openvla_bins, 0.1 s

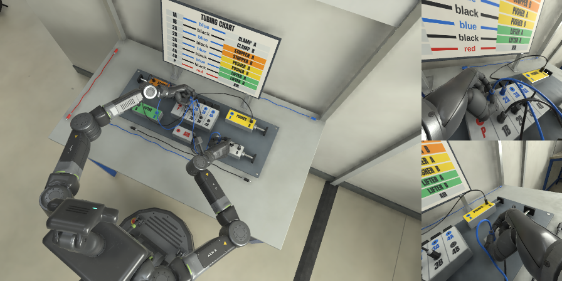R 42 -11 1302, -2 -46 89, 99 -10 -3, 1, tips 20 35 106, 18 57 108, 7 45 62, -10 43 56, -22 42 51. L -89 -187 1365, 63 60 49, -57 79 -23, 1, tips 19 -34 106, 19 -56 107, 7 -45 63, -10 -43 55, -22 -42 50. Base. Camera 2094, 0 -36 -93

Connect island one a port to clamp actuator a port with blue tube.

128 128 129 127 129 128 0 128 130 127 128 126 127 128 128 128 128 128 128 128 128 128 128 128 128 129 127 129 0 128 126 127 128 129 126 128 128 128 128 128 128 128 128 128 128 128 128
